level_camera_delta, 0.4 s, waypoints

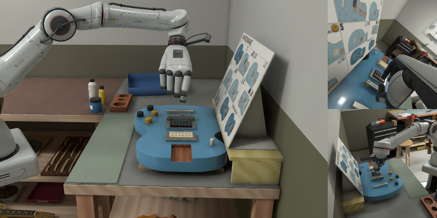R 65 377 1085, 0 100 -1, -4 -1 -100, 7, tips 24 47 154, 25 87 157, 9 62 105, -14 57 94, -30 55 85. Base. Camera 512, 0 35 94, 100 0 0

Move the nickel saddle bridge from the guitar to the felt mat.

R501552499501501500501t500499500i500500500m500500500r500500500l501500499 B500500500
